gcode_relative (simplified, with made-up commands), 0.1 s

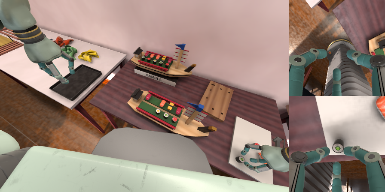R 215 -479 76, 1 19 -98, -89 -45 -10, 33, tips 0 -25 147, 21 12 147, -21 12 146. L 372 384 359, 0 0 -100, 92 -40 0, 46, tips 0 31 146, 27 -16 147, -27 -16 147. Base. Camera 96 10 661, 58 8 -81, 14 -99 0

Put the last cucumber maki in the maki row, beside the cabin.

T1 G91 G1 X0.0 Y0.0 Z0.0 A0.0 B0.0 C0.0 S32.8
T2 G91 G1 X0.0 Y0.0 Z0.0 A0.0 B0.0 C0.0 S46.2
